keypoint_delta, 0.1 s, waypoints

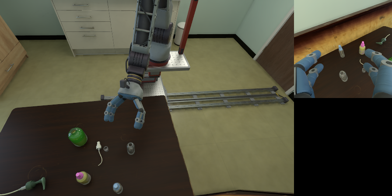R -65 465 256, -20 46 -86, -94 16 31, 101, tips 18 -58 146, 18 59 147, -18 59 147, -18 -58 147. Camera 701, 4 78 62, 100 -5 0

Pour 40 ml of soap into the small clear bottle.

R472516506500500502508501496t500500500i500500500m500500500r500500500
